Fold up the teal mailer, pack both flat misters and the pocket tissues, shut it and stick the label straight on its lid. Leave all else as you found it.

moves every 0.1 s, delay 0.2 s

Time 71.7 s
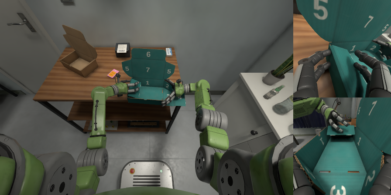C556 R524659369404527506506500600126t518399627i518600630m482597632r482399630e566613296 L478653378559548566581466452059t519539647i518464646m482462646r482540646e451630261 E500556

Li500503500m500515498r500497500
Rt501500500i500499500
Ri500498501 Li500502500r500497500
Ri500498501
Ri500501500m500494504r500507504 Li500502500m500514499
Rm500487508r500513508 Li500501500
Rr500513508
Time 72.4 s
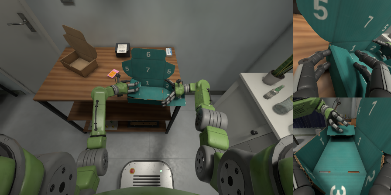C556 R524660369404527506506500600126t519399627i518601630m482602629r482399629e566613296 L478653378559548566581466452060t519539647i518463647m482462646r482539646e451630261 E500556

Rm500489507r500499499 Li500501500r500497500
Rm500490506r500498499 Li500501500
Rm500494504
Rm500495503
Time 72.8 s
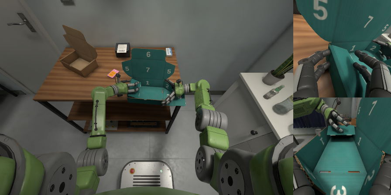C556 R524660369404527506506500600126t519399627i518604628m482588638r482404633e566613296 L478653378559547566581466452061t519539647i518462647m482461647r482538646e451630261 E500556

Rt500505503i500493505m500493503r500509505 Li500500499m500514498
Rt500505504i500492506m500493503r500509506
Ri500495503m500495502 Lr500498501
Ri500500499m500496502r500507505
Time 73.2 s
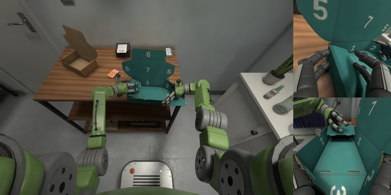C556 R524660369404527507507500600126t519400627i518600631m482581642r482405633e566613296 L478653378559548566581466452061t519539647i518462646m482461647r482538647e451630261 E500556

Rm500496502 Li500500501r500499500
hold
hold
R499500503500500499500i500497503m500497501 L503498500492500502500t500495500i500505500m500504500
R500500505500498499500 L503497502486499505500m500501500
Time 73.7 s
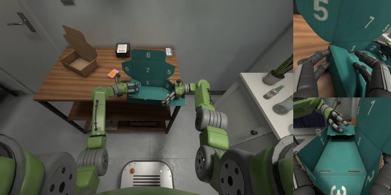C556 R524660369404527506506500600126t519401628i518598631m482580642r482405633e566613296 L478653378559548566581467452062t519539647i518461647m482461647r482538647e451630261 E500556

R500500507500497500500 L503499503490494508500t500495500i500501500m500501500
R500500507500497500500i500499501 L503503502498488510500t500495500i500501500m500500499
R501500507500497499500m500497502 L504505502502484512500t500495500i500501500
R501499505500497499500 L503505504503482513500t500495500i500501500
